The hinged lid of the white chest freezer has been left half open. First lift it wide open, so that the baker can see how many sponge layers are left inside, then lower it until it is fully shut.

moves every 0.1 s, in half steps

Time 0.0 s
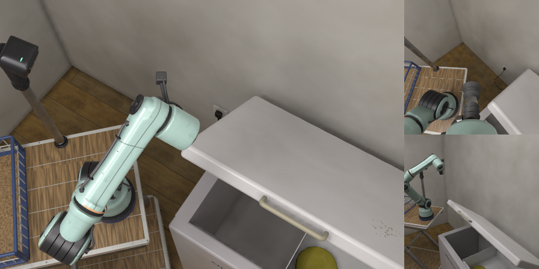C563 R459767408468561573589493545040e407779323

R497498503
R506510498504502501500
R518528491513504501500
R532548481523508500500
R545566474529512501500e500556444
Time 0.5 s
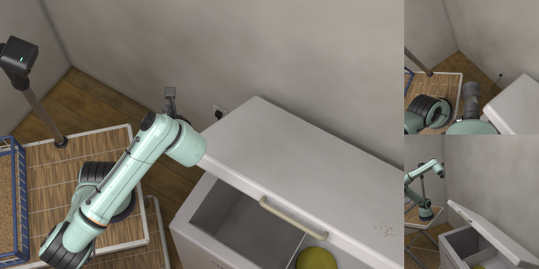C563 R463774406470553579591489541040e407784318

R549578466533516502500e500570436
R546584463533518502500e494574437
R541586460532520502500e489576443
R539586459530520503500e488580445
R537586459529520501500e487586450
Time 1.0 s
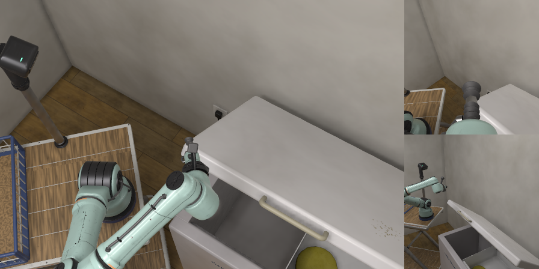C563 R478800394486522597597482518040e406805301

R535588460529522501500e486590454
R531590459530522503500e478576464
R529590459528522503500e470548481
R525588462528522503500e472532489
R523590463528524503500e479532489
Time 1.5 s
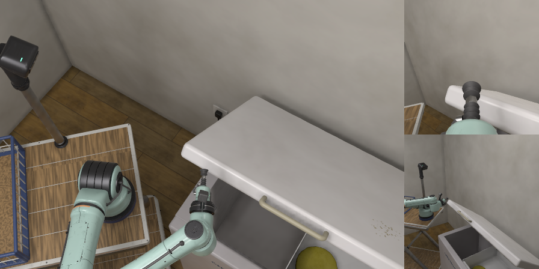C563 R487826382507493599598483492040e400823293

R523590461527524501500e485536490
R519590462527524501500e493540487
R518592464527524501500e499546488
R516592465527524501500e503552487
R513582470525522502500e505550488
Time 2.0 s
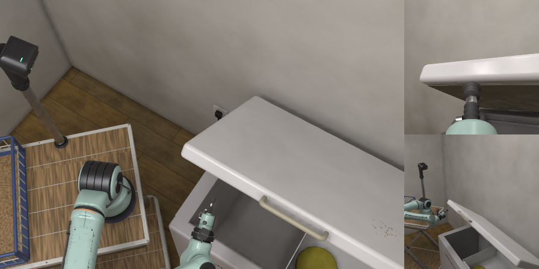C563 R493852371530467589593491465040e398836289

R508570475519520501500e508542492
R506556482515516500500e511530495
R503542487512512499500e512520497
R500524492506506500500e510508497
R499506498502502499500e504502499
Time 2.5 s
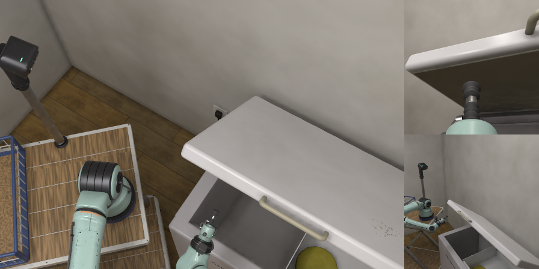C563 R494864367540457581589496454040e401844288

hold
hold
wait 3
R497496503
hold
hold
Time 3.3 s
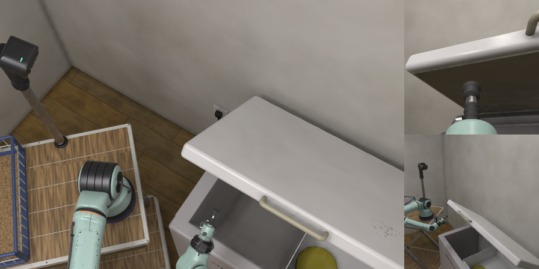C563 R494864367540457581589496454040e401844288

R499500504
R509506520508502498500e526518497
R520514538515502494500e559536497
R535516555522504490500e600536503
R544512567528506488460e638522515
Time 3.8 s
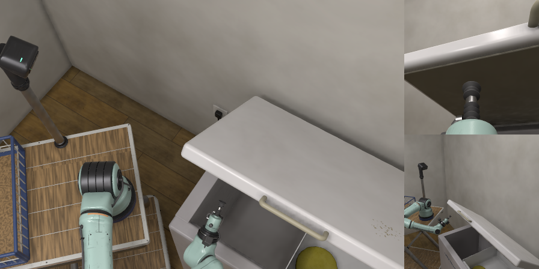C563 R500867376539444573587498452040e414850288

R543502567530506490500e644512528
R536490559530506490500e629506534
R526480545525504491500e597504532
R519476534517502493500e567498528
R513472527509500496500e550478524
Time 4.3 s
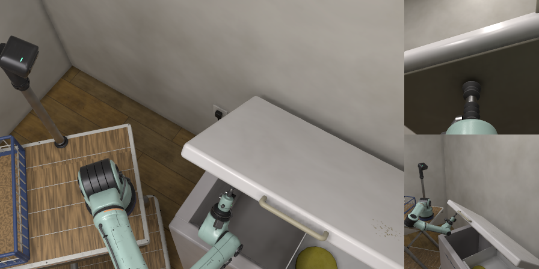C563 R509864388537427558586502448000e445851296

R511470526502500499500e542456524
R513464527497500503500e536438526
R516456531495500503500e533430531
R524440543495500503500e529432532
R531430554493500504500e525438531
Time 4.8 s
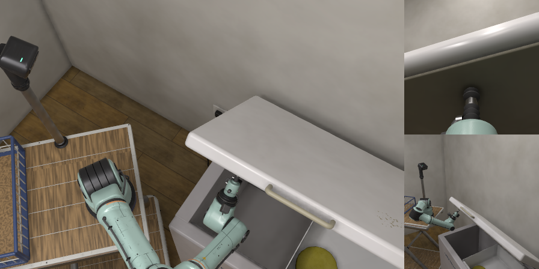C563 R515851398539430560586503448000e455835304

R535426561489500507500e521436534
R538428565486500508500e518430539
R541430568484500508500e516426543
R542434572484500510500e514432544
R544438573482500511500e513446542
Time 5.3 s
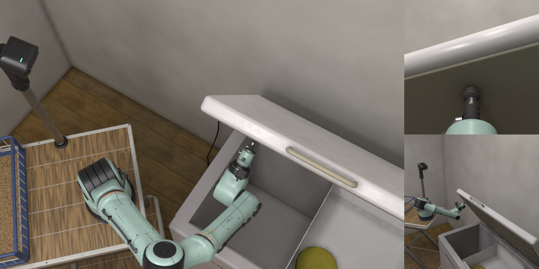C563 R527832417545443569585504448000e460815316

R545442575482500511500
R547446575482500511500
R547450577482500511500
R548454578482500511500
R548458580481500513500e518450568
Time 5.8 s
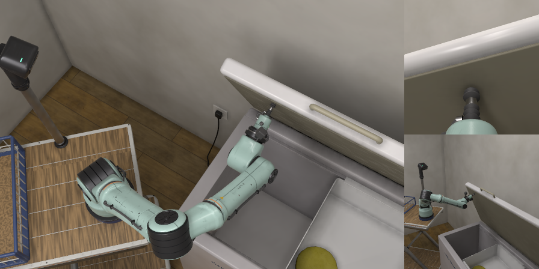C563 R541818439550461577585504447000e465801331

R550462582481500513500e518456570
R548468580482500511500e522468567
R541474570486500510500e522478558
R534480559488500509500
R527486547489500507500
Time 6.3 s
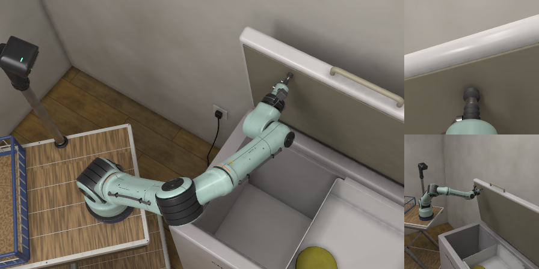C563 R554810459553478582584504447000e471792349

R520490536491500504500
R512494524495500503500
R505496513496500501500
R499498504
R496500499
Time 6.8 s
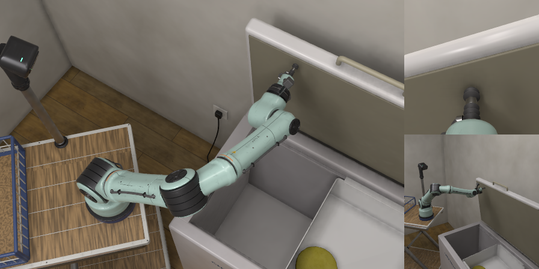C563 R557809464553483583584504446000e474792355

hold
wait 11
R485504483503500497500
R472508464507500496500
R457518437513500493500e474506447
R445526417516500490500
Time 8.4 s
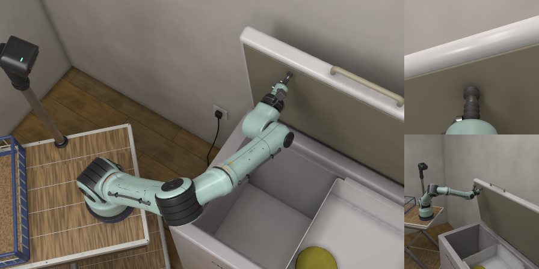C563 R551811455552474581585504447000e471792349

R441534408517500487500
R441540408519500487500
R444544411519500487500
R444548413517500487500e479548429
R447552417517500487500e480552433
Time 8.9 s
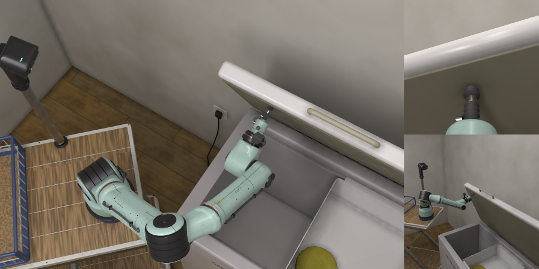C563 R536821431548455575585504447000e464801329

R448556419519500487500e483564434
R448562421520500489500e483572436
R451564422519500487500
R452568426517500487500
R454570427517500487500
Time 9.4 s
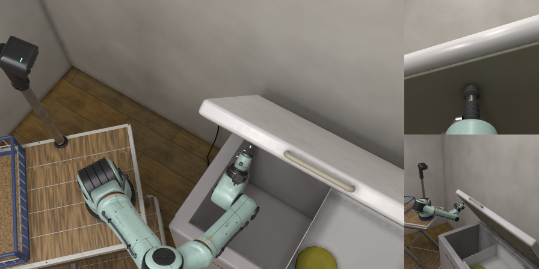C563 R522838410542437566585503448000e459820313

R454574429518500489500e481582453
R458576435514500490500e486558471
R462570444509500494500e492532484
R469560454505500497500e490526486
R477546467503500497500
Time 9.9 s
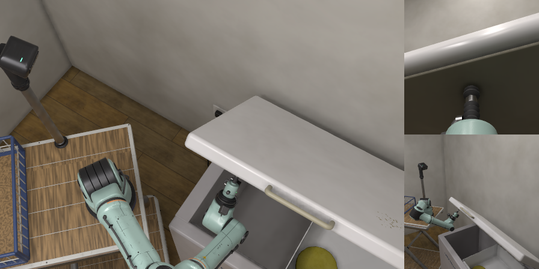C563 R513855395538428558585503448000e456834305

R483534475504500499530
R490522484502500499500
R493514489
R494508493500500500500
hold
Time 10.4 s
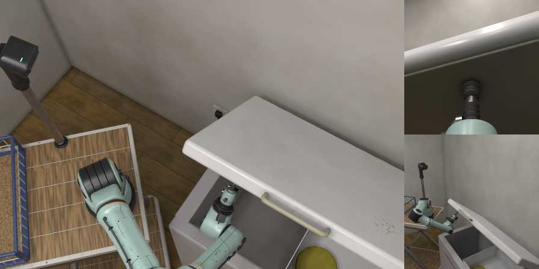C563 R511860392537427557585503448040e454839303

hold
hold
R490510494493500504500
R483520484486502510500
R479516476479502516500e464446495
R478506473475504521500e453418502
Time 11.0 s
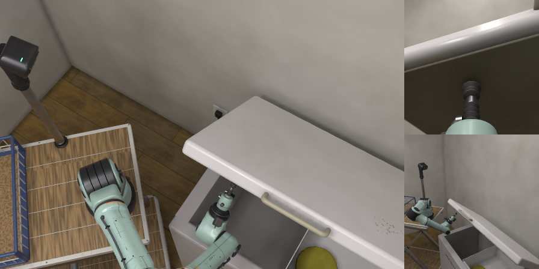C563 R508863388543435563585504447040e449832301

R475496469473506522500
R473488468473506522500e423408506
R470480466473508522500e403418503
R470474466473508522500e395418509
R473468468473510522500e406400535
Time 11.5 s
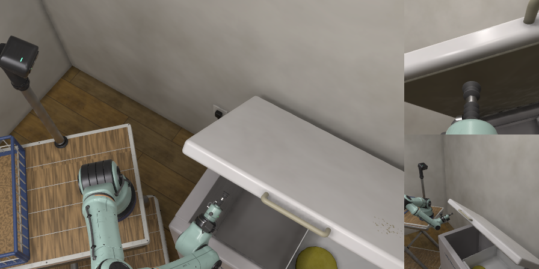C563 R502860379558465573580507440040e426808303

R473464470473510522500
R474462474472510520500
R479460475472512520500
R482456480472510520500
R484456488470510518500
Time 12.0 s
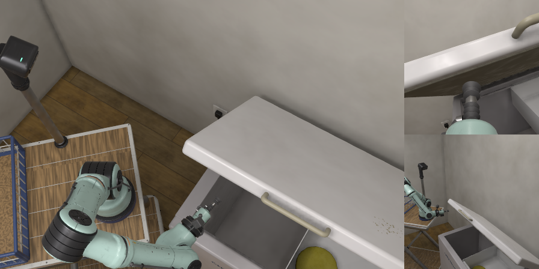C563 R496849371570498572572504430040e408775329

R488456493469510516500
R491456498469508516500e499420676
R496456501470508518500e517436692
R500456506470506518500
R501458512469504516500
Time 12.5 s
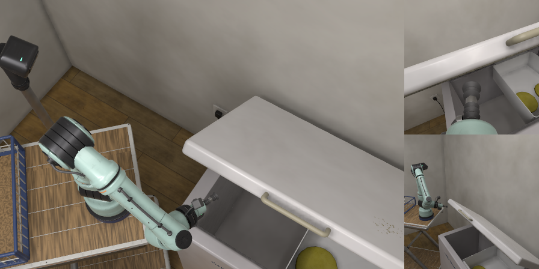C563 R494838370573531561566494425040e409755379

R505458517469502516500
R508460521470502518500e537520664
R510462524470500518500
R512462528470498520500
R514466531473496522500
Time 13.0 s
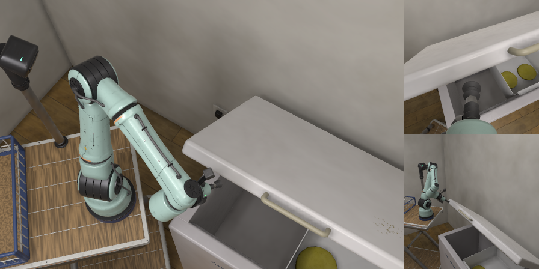C563 R497828375566557549567485427040e418761423

R517472535473496522500
R518476537473494522500
R520480538475494523500e502522547
R520484536476494525500e504520538
R520492538476494525500e517526541
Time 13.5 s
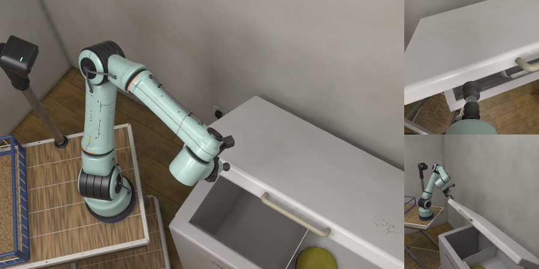C563 R502821385548581533574482435040e420768440

R523500541476494527500
R523506541476496527500
R523512541478496526500
R521520540478496526500
R520526538476498527500
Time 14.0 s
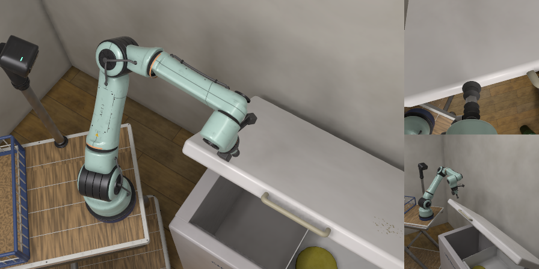C563 R510824397521597512582489443040e429778452

R520532536476498527500
R519536532478498526500
R515536527476500527500
R510536522476500525500
R506536515475500523500
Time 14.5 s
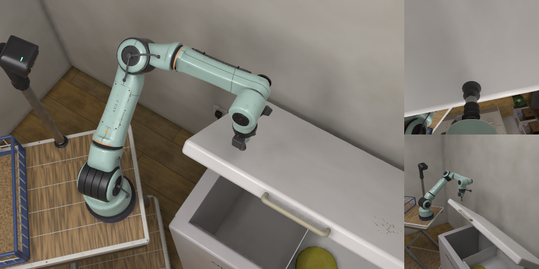C563 R515834406495599488584498445040e440793462

R502532508473500522500
R498524501476500519500
R494514493483500513500
R494506493489500507500
hold
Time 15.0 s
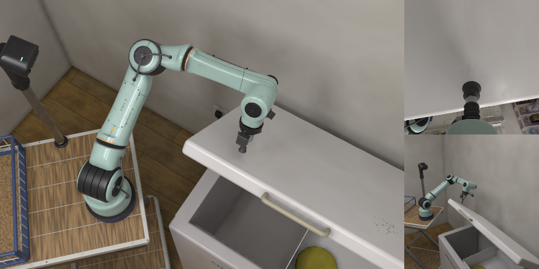C563 R515840406481593470584500445040e445803468

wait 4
R497498497
hold
hold
hold
R491508490491500506460
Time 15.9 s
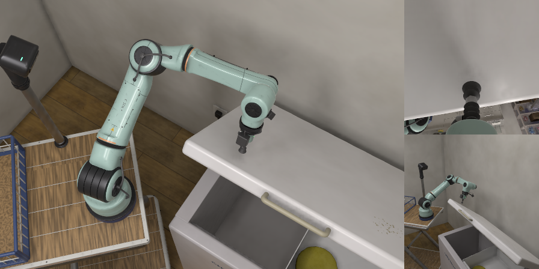C563 R515841406480593469584500445040e445803468

R485518481483500513500e513540519
R484524479479500514500
R484526477479500514500
R483530475486500510500
R483532474493500504500
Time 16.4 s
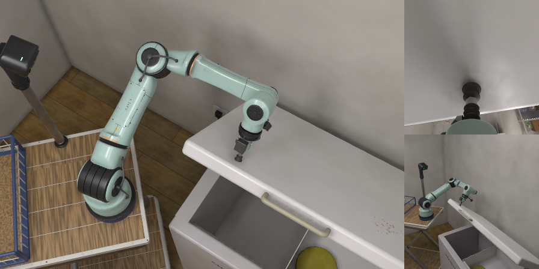C563 R511848401470584454584500446000e448814473

R476542465
R472554456503500497500
R468570450509500494500
R466578449513500493500
R468582450514502490500e520502489
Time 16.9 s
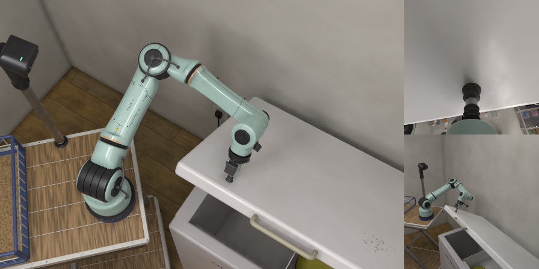C563 R505862390473586457584500446000e450816473

R469584452516502490500e526500483
R472588456518500489500e533494475
R473588460518500489500e537490469
R476588463518500489500e544490464
R479590466518500489500e550492456
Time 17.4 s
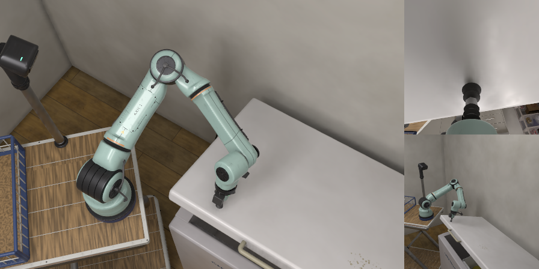C563 R496890377483595473584500445000e460815466

R480590470517500487500e555494448
R483590474517500487500e559498443
R486590477518500489500e564504436
R487586481516500490500e563508432
R490572484514500492500e554512438
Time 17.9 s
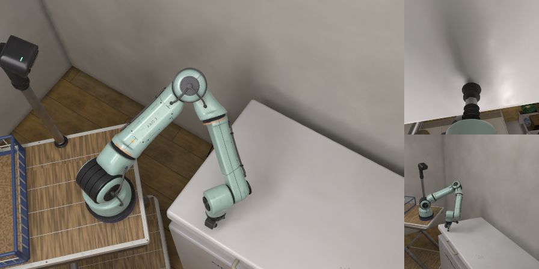C563 R491917370494599490584500446000e477815449

R493560489513500493500e546516447
R494548491509500494500
R496538493507502496500
R497528495505502497500
R497522497505500497530
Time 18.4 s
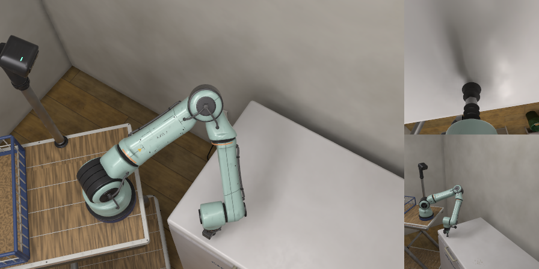C563 R490932368499600498584500445000e488820437

R497516497
R497510497504500499500
R497510497
hold
R498500501
hold
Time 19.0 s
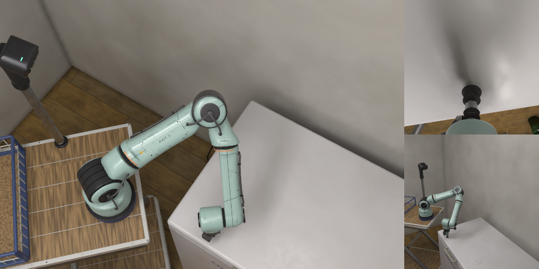C563 R490935367500600501584500445040e490822433

R498498501
R498482501499500498500
R500460500498500494500e482470511
R506428498494500485500e463438516
R512402499491500473500e441408513
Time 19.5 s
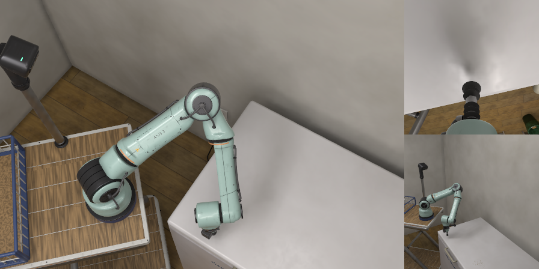C563 R491926367507600499584494446040e485814435

R518394497489500468500e432400508
R523396494489500466500e426406503
R530398490491500465500e428414500
R534402489491500467500e429426496
R530420490493500475500e441444497
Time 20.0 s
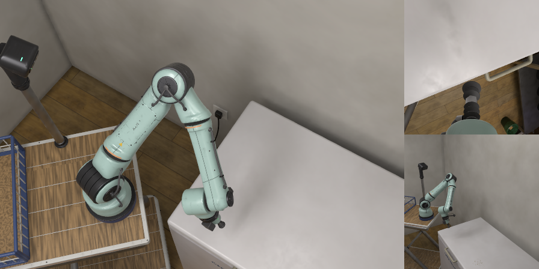C563 R499895365540591490576461448040e466789435

R525442493495500481500
R514468496
R502488499499500496500
hold
hold
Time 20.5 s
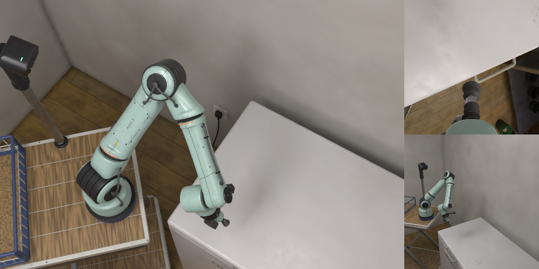C563 R502890364546588488573455448040e460783435

hold
hold
R498500501
R499500502
hold
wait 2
